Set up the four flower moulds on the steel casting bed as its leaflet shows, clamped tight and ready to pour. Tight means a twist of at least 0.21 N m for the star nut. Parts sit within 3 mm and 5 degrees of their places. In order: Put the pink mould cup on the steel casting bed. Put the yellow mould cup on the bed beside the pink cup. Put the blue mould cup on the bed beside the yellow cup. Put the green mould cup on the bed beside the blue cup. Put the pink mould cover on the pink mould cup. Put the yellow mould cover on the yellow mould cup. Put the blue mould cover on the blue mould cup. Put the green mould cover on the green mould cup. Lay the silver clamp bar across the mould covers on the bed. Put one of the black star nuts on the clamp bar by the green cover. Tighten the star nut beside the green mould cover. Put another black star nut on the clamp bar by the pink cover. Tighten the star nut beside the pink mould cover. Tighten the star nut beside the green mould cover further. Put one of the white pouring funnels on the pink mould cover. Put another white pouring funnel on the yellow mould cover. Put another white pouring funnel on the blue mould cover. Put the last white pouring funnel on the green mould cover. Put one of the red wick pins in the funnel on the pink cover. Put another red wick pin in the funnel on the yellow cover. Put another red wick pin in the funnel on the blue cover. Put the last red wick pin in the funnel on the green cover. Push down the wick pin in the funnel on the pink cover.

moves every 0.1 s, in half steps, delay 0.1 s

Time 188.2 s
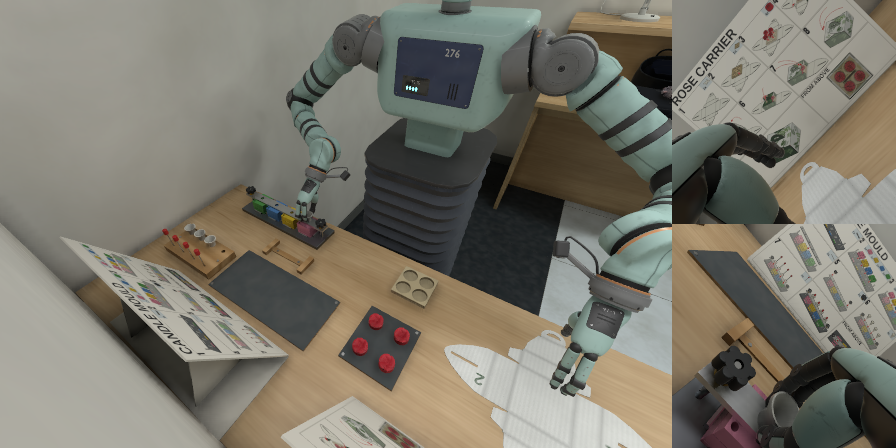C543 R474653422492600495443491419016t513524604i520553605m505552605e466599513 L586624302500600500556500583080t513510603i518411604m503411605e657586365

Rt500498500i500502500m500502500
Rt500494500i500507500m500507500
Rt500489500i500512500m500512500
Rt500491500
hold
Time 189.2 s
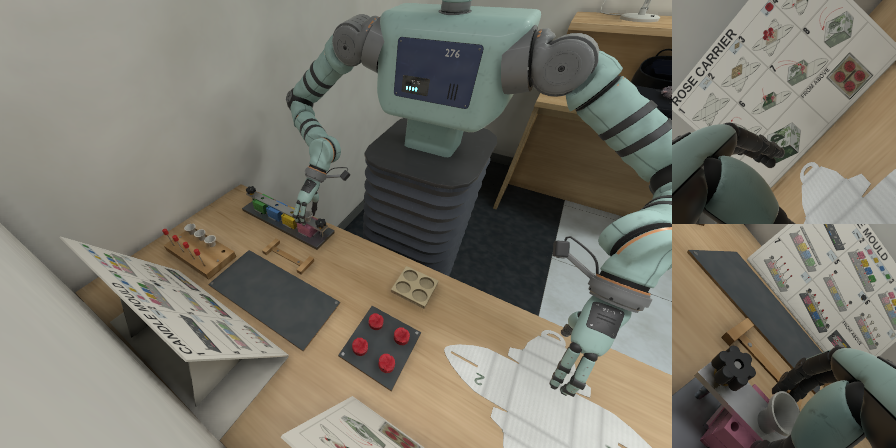C543 R474652422492600495442491419039t512514604i520565605m505565605e466599513 L586624302500600500556500583080t513510603i518411604m503411605e657586365

R494446498
R483432496e473476496
R453450490501500498500e458462491
R425478483502500497500e453456487
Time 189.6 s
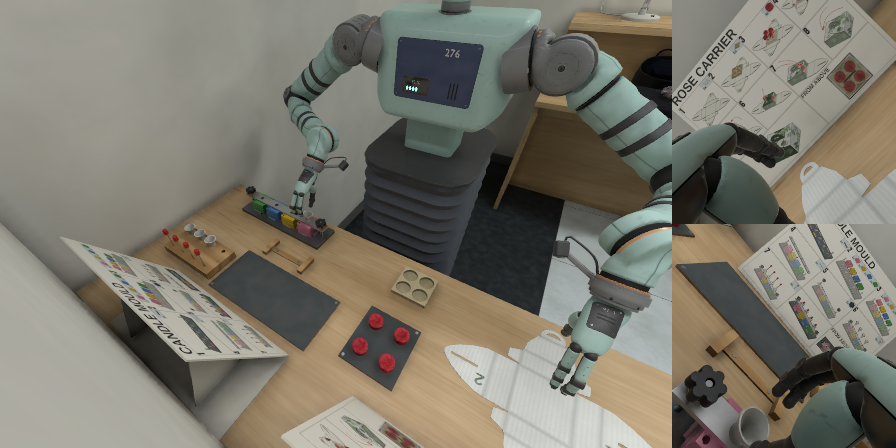C543 R471641421492600494443491419039t512513604i520565605m505565605e460594512 L586624302500600500556500583080t513510603i518411604m503411605e657586365

R406502478e455456484
R398512477502500497500
R394516479
R393516476499502497500
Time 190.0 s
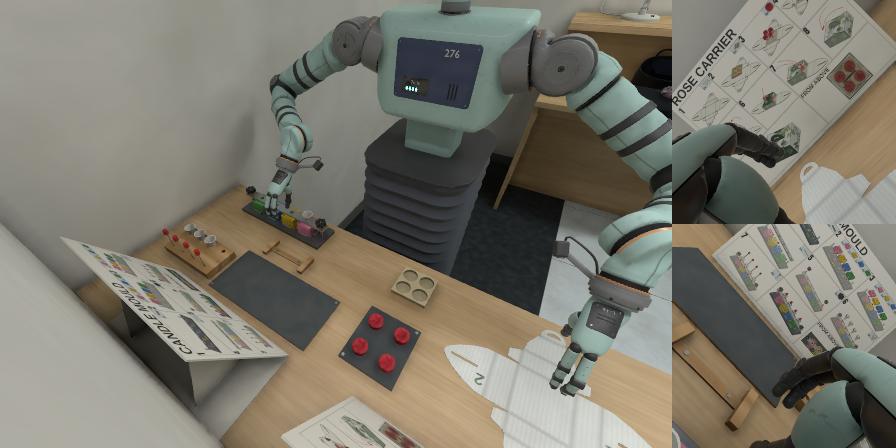C543 R450642416495600497442495418039t512513604i520565605m505565605e451585508 L586624302500600500556500583080t513510603i518411604m503411605e657586365

R393516476502502497500
R395516477502500497500
R395518477501500498500
R396518478501500498500
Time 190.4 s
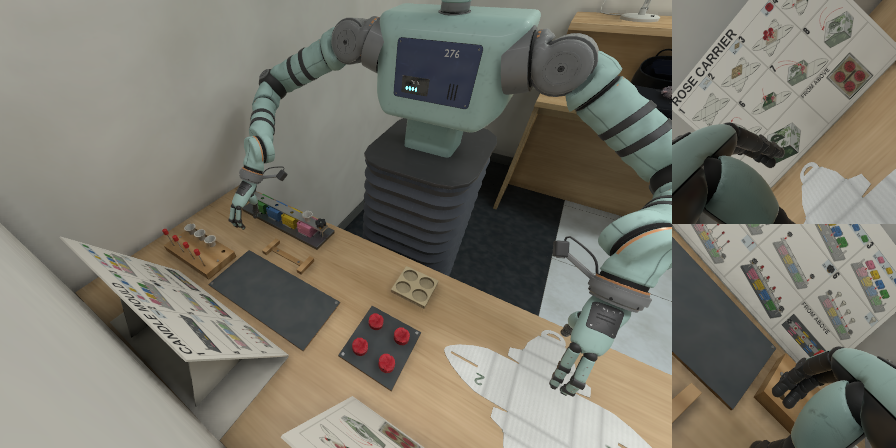C543 R427647410498600498442498419039t512513604i520565605m505565605e446581500 L586624302500600500556500583080t513510603i518411604m503411605e657586365

R403516480501500498500
R413514482501500498500
R439510487
R464506493
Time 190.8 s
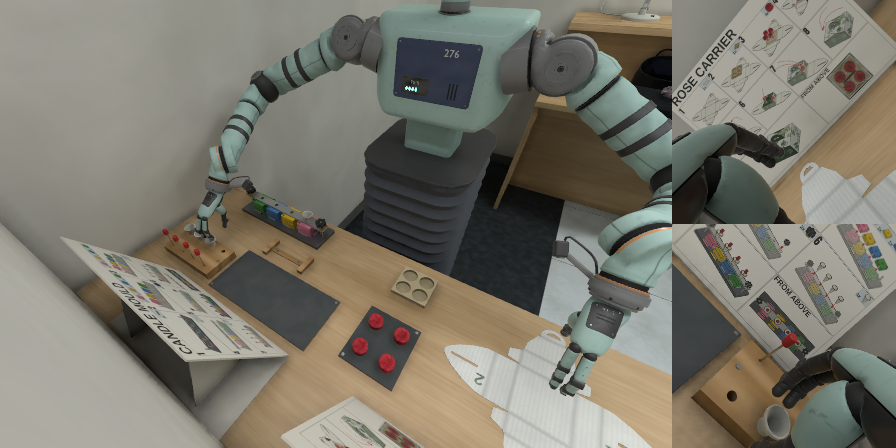C543 R406650406500600499442500419039t512513604i520565605m505565605e443580489 L585624302501600500556500583080t513510603i518411604m503411605e657586365

R485502497
hold
hold
hold
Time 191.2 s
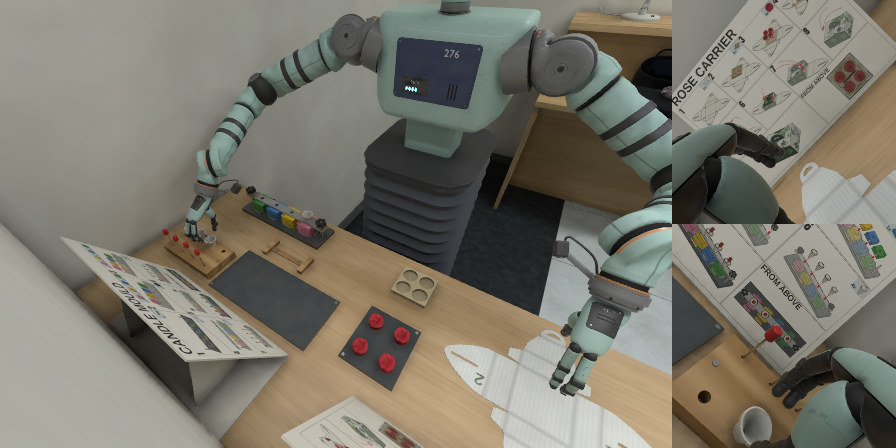C543 R403651405500600499442500419039t512513604i520565605m505565605e443581488 L586624302500600500556500583080t513510603i518411604m503411605e657586365

hold
hold
R503500502
hold
hold
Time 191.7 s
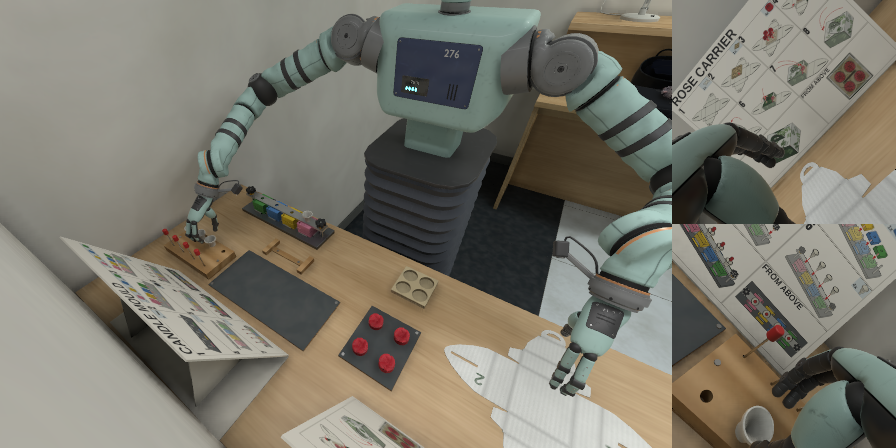C543 R403652405500600499442499419039t512513604i520565605m505565605e443581488 L586624302500600500556500583080t513510603i518411604m503411605e657586365

hold
R502504501
R502512501
R502522501
R501530503
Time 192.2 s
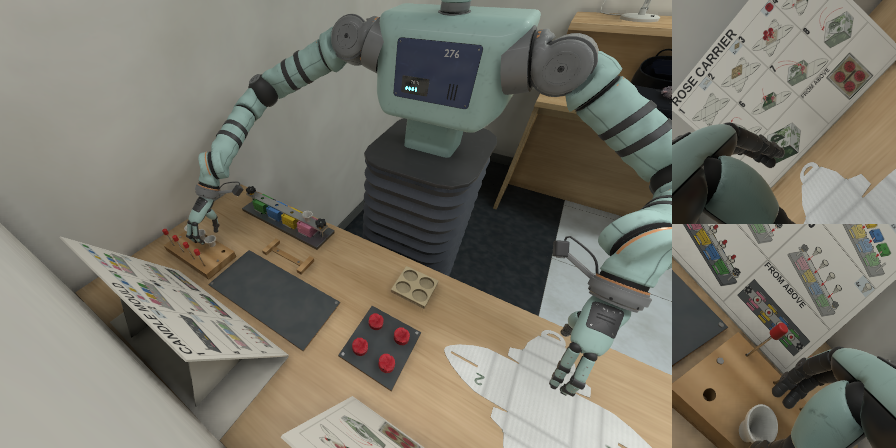C543 R403654405500600500442500419039t512513604i520565605m505565605e444583487 L586624302500600500556500583080t513510603i518411604m503411605e657586365

R502526501
R502516501
R502506501
hold
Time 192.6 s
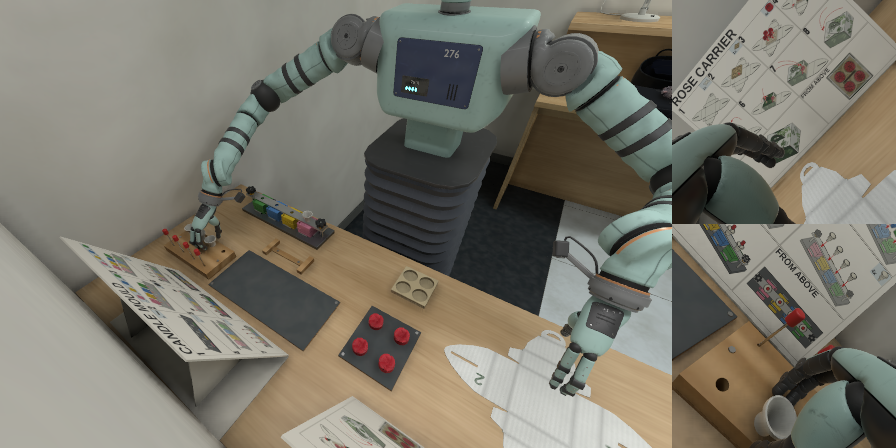C543 R403659405500600500442500419039t512513604i520565605m505565605e445585485 L585624302500600500556500583080t513510603i518411604m503411605e657586365

hold
Rt500503500i500498500m500498500
Rt500509500i500492500m500492500
Rt500512500i500488500m500489500
Rt500511500i500488500m500489500
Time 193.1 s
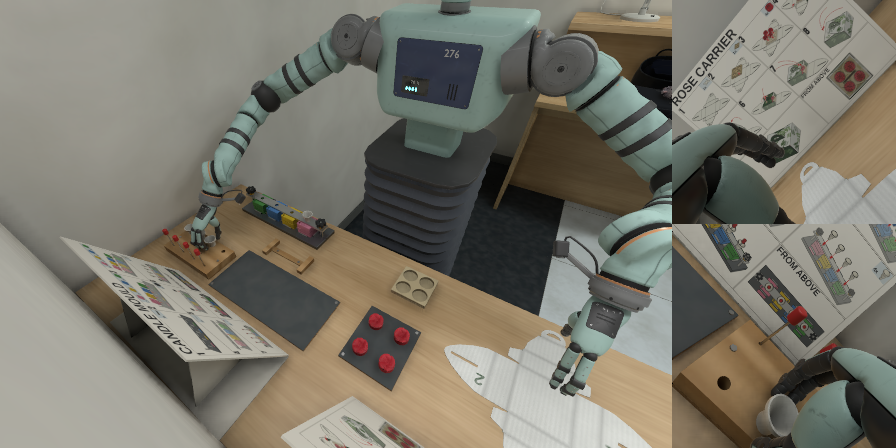C543 R403659405500600500442500419026t512520604i521558605m505559605e445585485 L586624302500600500556500583080t513510603i518411604m503411605e657586365

Ri500494500
Rt501503499i499498499m500499499
Rt501508497i499497498m500497498
Rt502514495i498494498m500494497
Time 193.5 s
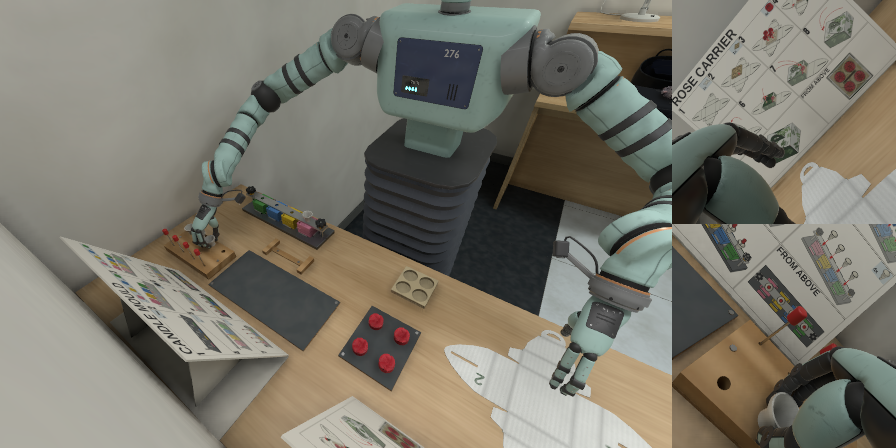C543 R403659405500600500442500419014t513526604i520553605m505554604e445585485 L586624302500600500556500583080t513510603i518411604m503411605e657586365

hold
R502486501t501511496i499493498
R502474501m499494498
R507454504t500511497
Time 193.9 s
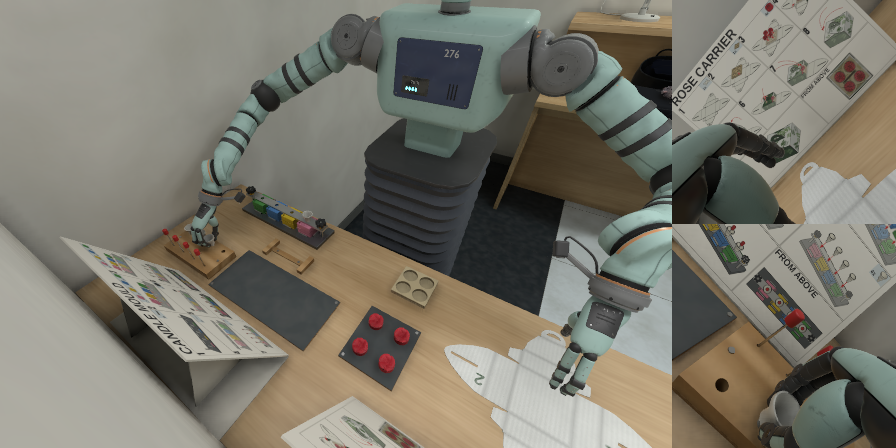C543 R403657405500600500442499419012t513528603i520552604m506553604e444584486 L586624302500600500556500583080t513510603i518411604m503411605e657586365

R518440510
R541446521
R565464532499500502500
R581480538
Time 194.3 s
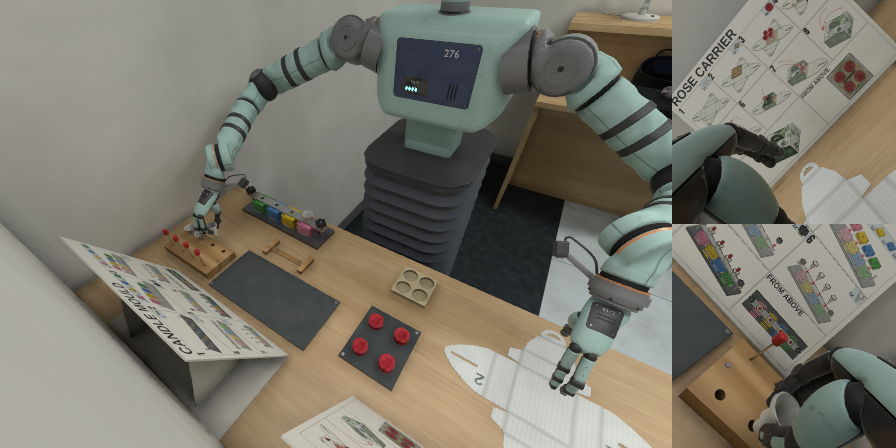C543 R412647409498600499442498419012t512528603i520552604m505553604e443578496 L585624302500600500556500583080t513510603i518411604m503411605e657586365

R590490542497500501500
R593496544496500502500
R593496544
R592496543497500501500
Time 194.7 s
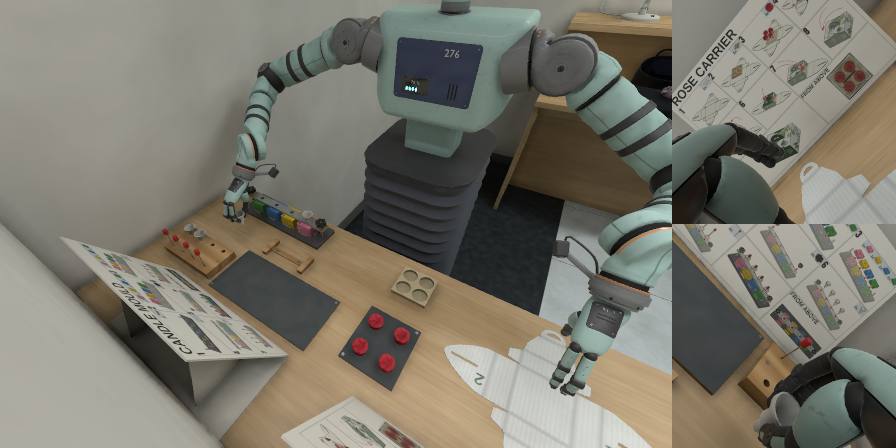C543 R431645418497600497442496419012t512528603i520552604m505553604e448579509 L586624302500600500556500583080t513510603i518411604m503411605e657586365

R592496543497500501500
R592496543499498502500e530508545
R590496542499498502500e532510541
R581496538497500501500e535516538
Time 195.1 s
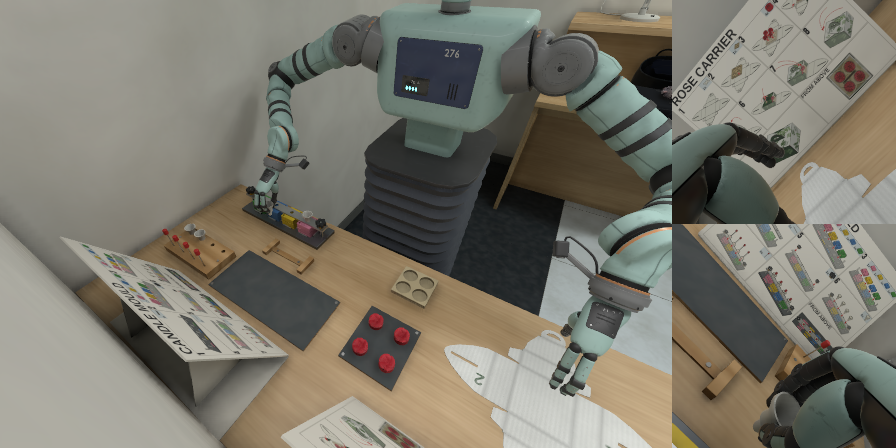C543 R451645427495600495442493419012t512528603i520552604m505553604e455581519 L586624302500600500556500583080t513510603i518411604m503411605e657586365

R568500532497500501500e532518531
R543506522499500502500e524516518
R519512511t501510497i499495499e514512507
R508510503t500507498i500496500m500495499
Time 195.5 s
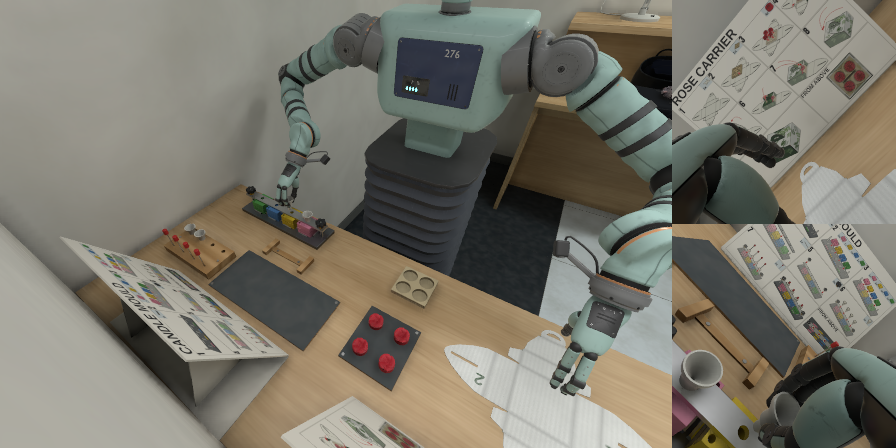C543 R461646432494600494442491419012t512528603i520552604m505553604e461584523 L586624302500600500556500583080t513510603i518411604m503411605e657586365

hold
hold
hold
hold
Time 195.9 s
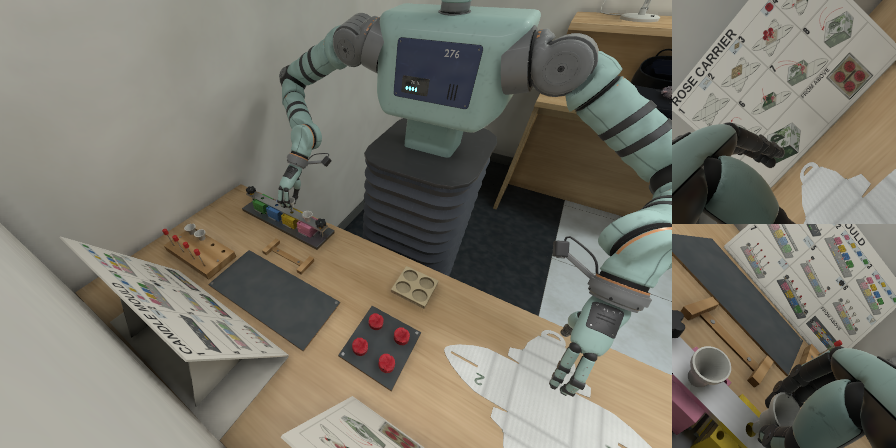C543 R461647431494600494442492419012t512527604i521551605m505552605e461585523 L586624302500600500556500583080t513510603i518411604m503411605e657586365

hold
R499496502
hold
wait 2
R502504501
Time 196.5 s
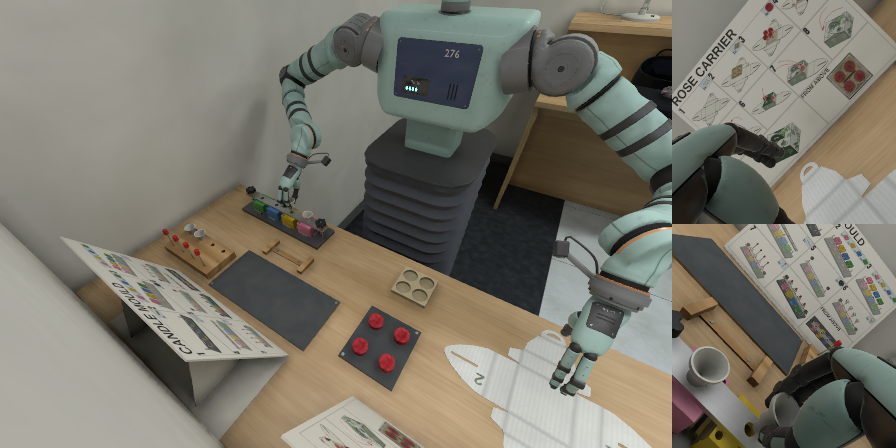C543 R461647431494600494442492419012t512527604i521551605m505552605e461585523 L586624302500600500556500583080t513510603i518411604m503411605e657586365

R502512501499500502500
R502516501
R502518501
R502516501
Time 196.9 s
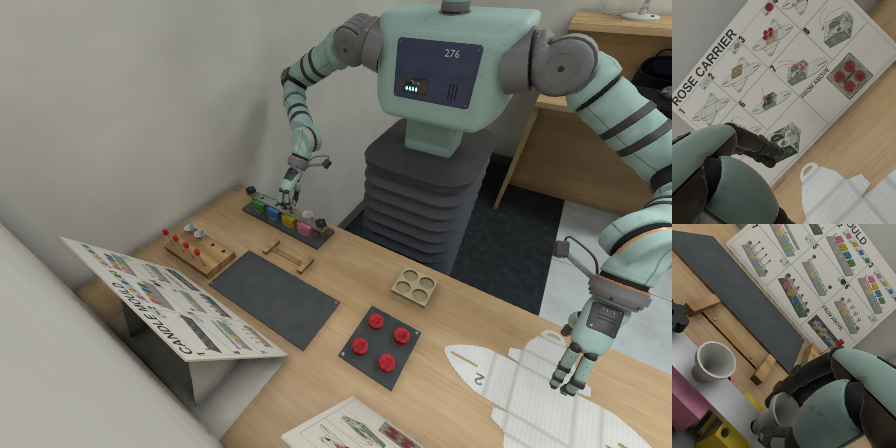C543 R461650431493600494442491419012t512527604i521551605m505552605e463587523 L586624302500600500556500583080t513510603i518411604m503411605e657586365

R500512500
R499506502
hold
hold
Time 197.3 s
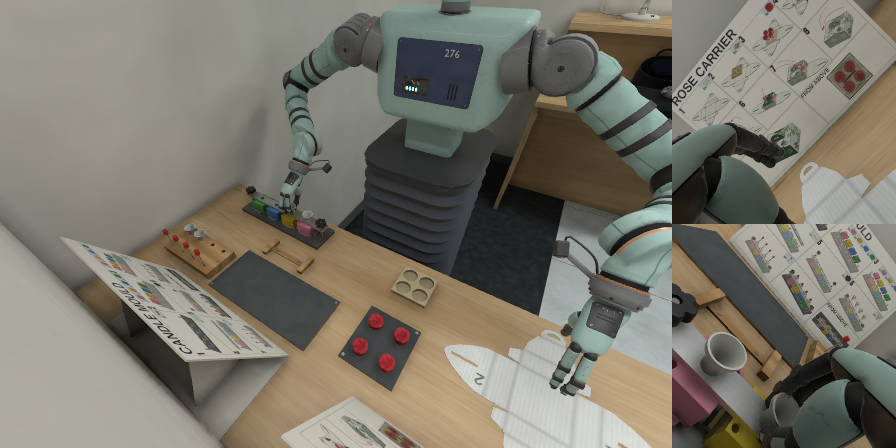C543 R461652431493600494442491419012t512527604i521551605m505552605e463588523 L586624302500600500556500583080t513510603i518411604m503411605e657586365

hold
Rt501504499i499498499m500498499
Rt500499500i500499500m500499500
Ri500501500m500501500
Rt500499500i500502500m500502500
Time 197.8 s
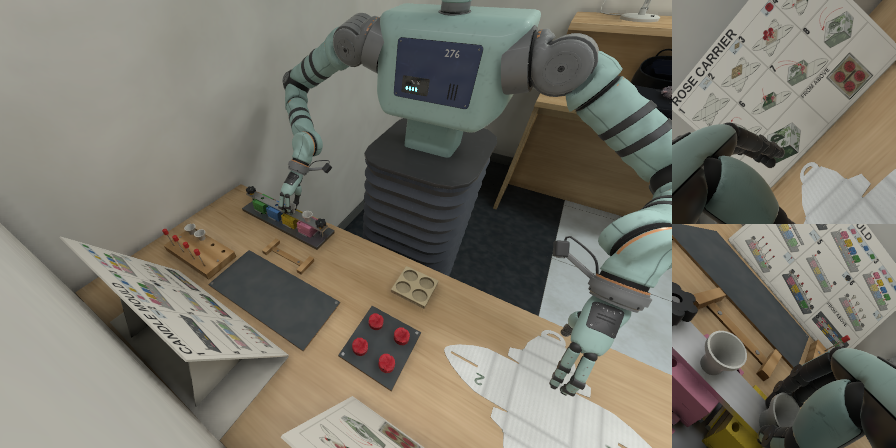C543 R461652431493600494442491419014t512525604i520551605m505553605e463588523 L586624302500600500556500583080t513510603i518411604m503411605e657586365

Rt500499500i500503500m500503500
Rt500497500i500503500m500503500
Rt500491500i500510500m500508500
Rt501489500i500512500m500510500
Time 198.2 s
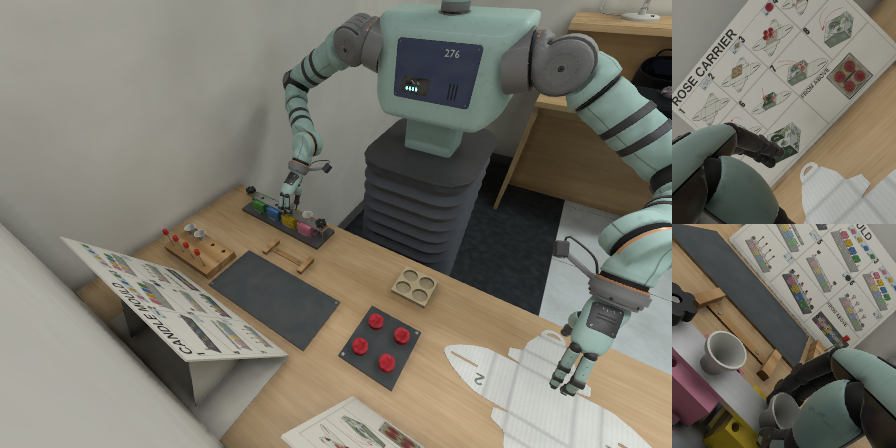C543 R461652431493600494442491419019t512523604i520555605m505556605e463588523 L586624302500600500556500583080t513510603i518411604m503411605e657586365

hold
hold
hold
Rt500499501
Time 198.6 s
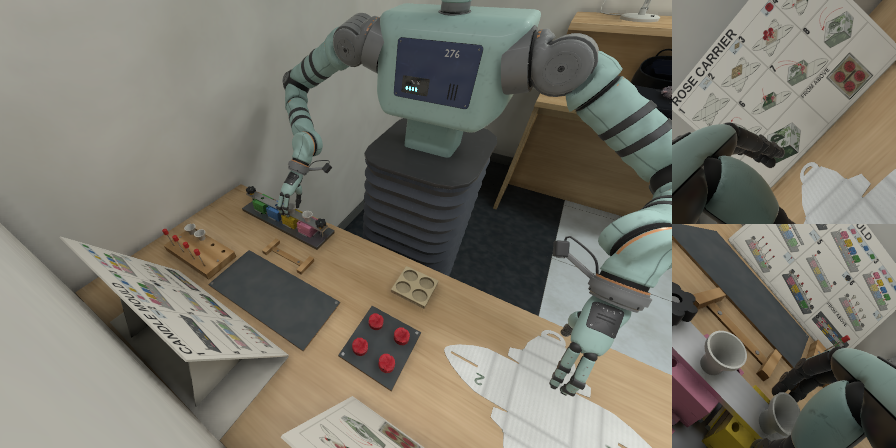C543 R461652431493600494442491419039t513514604i520566605m505565605e463588523 L586624302500600500556500583080t513510603i518411604m503411605e657586365

R502492501
R502478501
R497458501
R491438499
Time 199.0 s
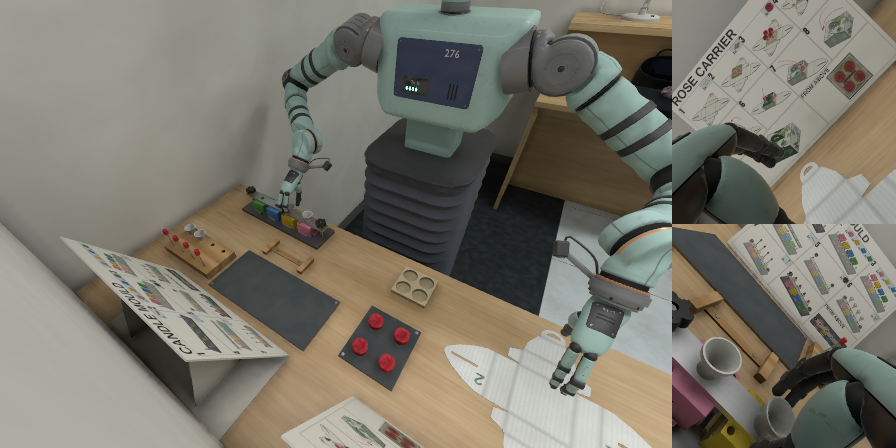C543 R461648431493600494442491419040t512513605i521566605m505565605e462586524 L586624302500600500556500583080t513510603i518411604m503411605e657586365

R472440491
R444464484501500498500e457452481
R419488477502500497500
R404506474502500497500
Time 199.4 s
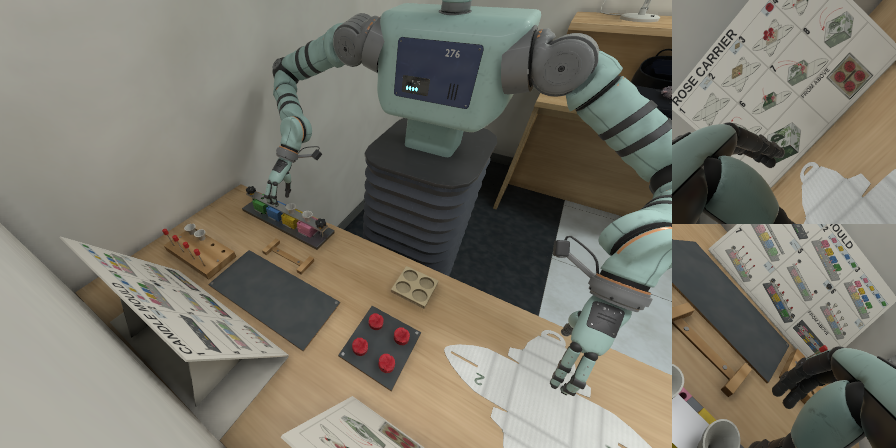C543 R450640428495600495442492419040t512513605i520566605m505565605e454577520 L586624302500600500556500583080t513510603i518411604m503411605e657586365

R398516472502500497500
R398518472
R398516472503500499500
R398516472504500498500
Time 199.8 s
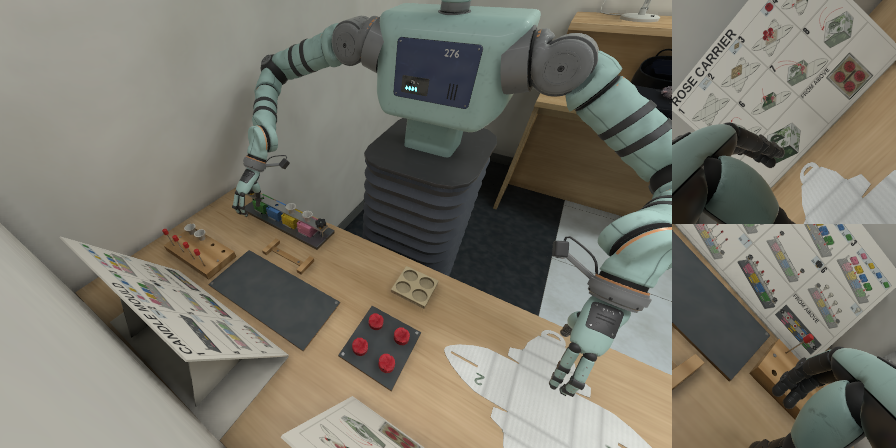C543 R427644421497600497442496419040t512513605i520566605m505565605e447574511 L585624302500600500556500583080t513510603i518411604m503411605e657586365

R400516473
R400518473501500498500
R403518473503500499500
R411516474503500499500
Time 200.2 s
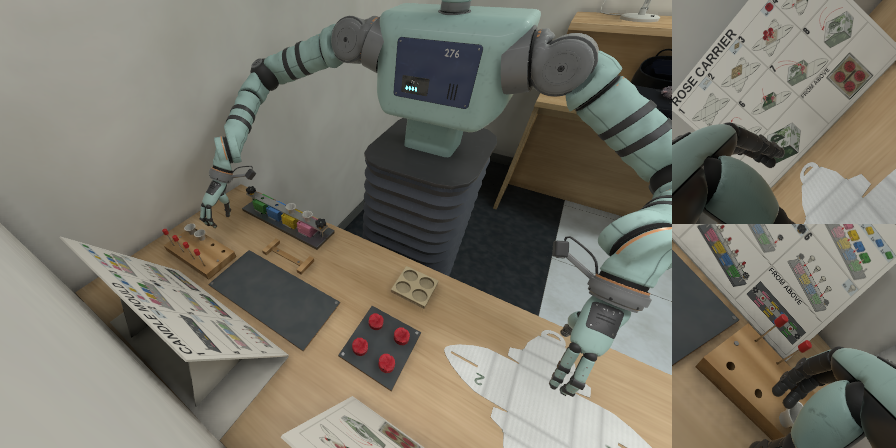C543 R405649415499600499442499418040t512513605i520566605m505565605e442575497 L585624302501600500556500583080t513510603i518411604m503411605e657586365

R429512481
R455506489500500500500
R477504494
R493502500502500501500
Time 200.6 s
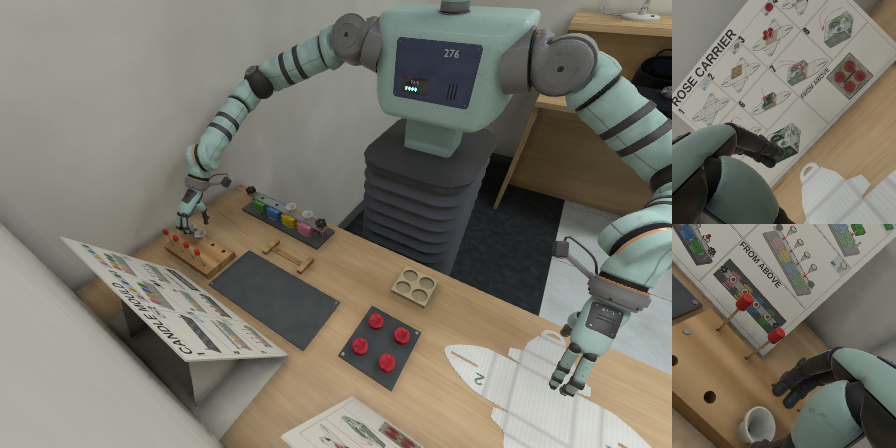C543 R393651411500600499442500418040t512513605i520566605m505565605e441576488 L585624302501600500556500583080t513510603i518411604m503411605e657586365

hold
hold
hold
hold
R502504501
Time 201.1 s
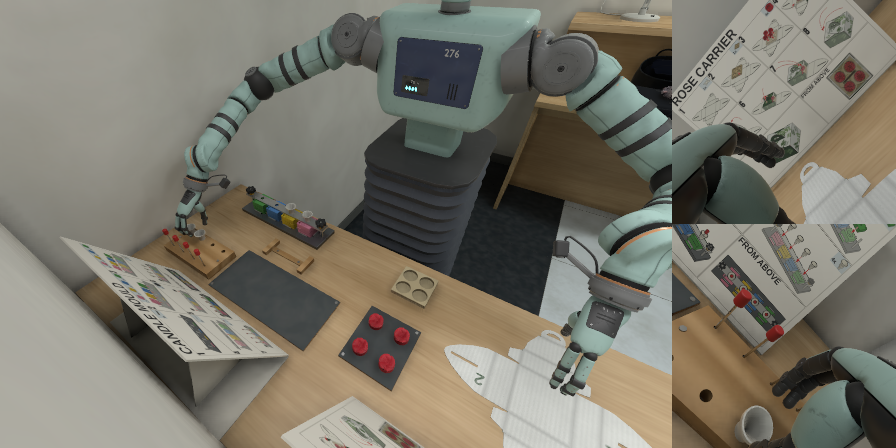C543 R393651412500600500442500418040t512513605i520566605m505565605e441576488 L586624302500600500556500583080t513510603i518411604m503411605e657586365

R502512501
R502524501
R503530499
R502524501
